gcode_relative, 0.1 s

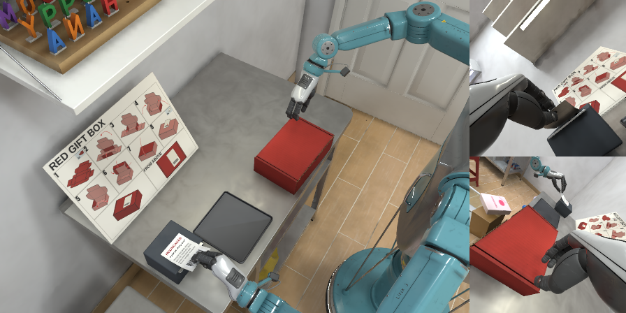R 547 -95 117, 1 0 -100, 14 99 0, 28, tips 15 26 124, 21 68 125, 4 68 125. L 520 481 107, 88 1 -47, -47 -1 -88, 0, tips 15 -40 124, 22 -50 125, 4 -52 126. Base. Camera 204 801 1116, 33 -50 -80, -83 -55 0

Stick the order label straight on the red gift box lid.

T1 G91 G1 X0.0 Y0.0 Z0.0 A0.0 B0.0 C0.0 S27.5
T2 G91 G1 X-3.8 Y0.0 Z14.4
